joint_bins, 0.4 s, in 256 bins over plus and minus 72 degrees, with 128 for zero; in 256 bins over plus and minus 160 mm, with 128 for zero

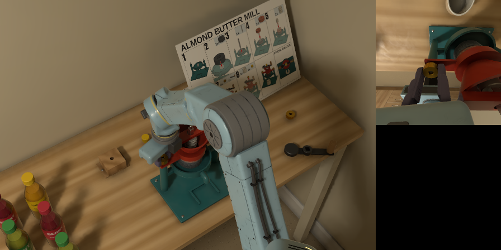R joints 7 26 5 110 -17 51 152, 525 -21 966, 0 0 -100, 25 -97 0, 26. Torso joints 508. Base. Camera -136 358 2062, 51 -35 -79, -55 -83 1

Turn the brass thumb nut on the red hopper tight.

127 128 127 128 129 128 132 0 128 128 128 128
